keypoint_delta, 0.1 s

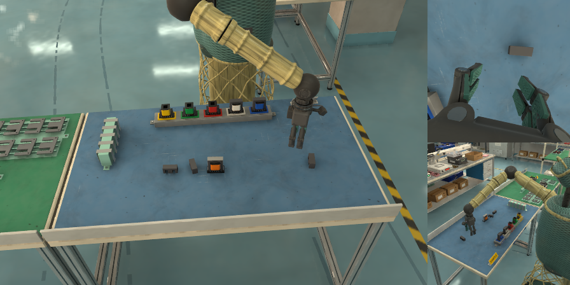R 281 939 978, 0 100 0, -32 0 -95, 74. Base. Camera 1027, -3 70 71, 100 4 0

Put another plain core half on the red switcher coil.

R530508471486501501513500494 B500500500
